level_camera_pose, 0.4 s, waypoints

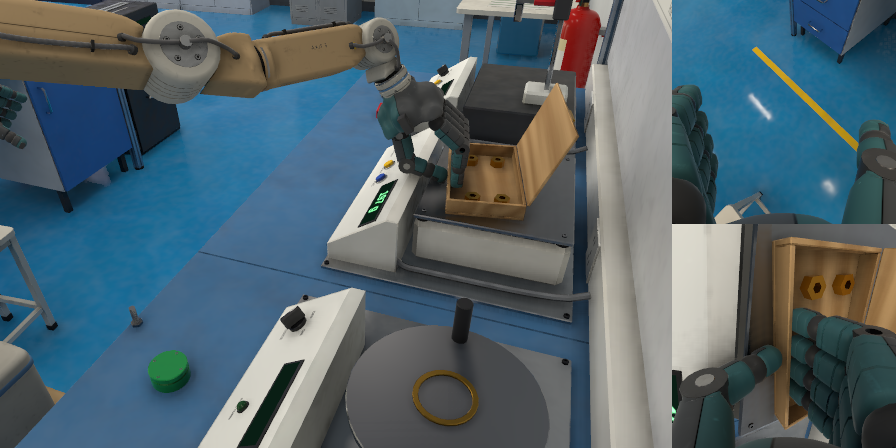R 193 489 859, 54 84 -10, 82 -55 -16, 5, tips 0 -16 177, 43 15 183, 14 15 183, -14 15 183, -43 15 183. L -845 555 1252, 60 68 41, 50 8 -86, 156, tips 0 97 180, 43 -93 183, 14 -93 183, -14 -93 183, -43 -93 183. Camera 1426, -1 58 81, 100 2 0
R548622465554584490582445484005t500500500i500500500m500500500r500500500l500500500 L289639563560568541550508414156t500500500i500500500m500500500r500500500l500500500

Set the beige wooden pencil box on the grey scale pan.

R548621465554584490582445484025t500489503i500509500m500508501r500509500l500508500
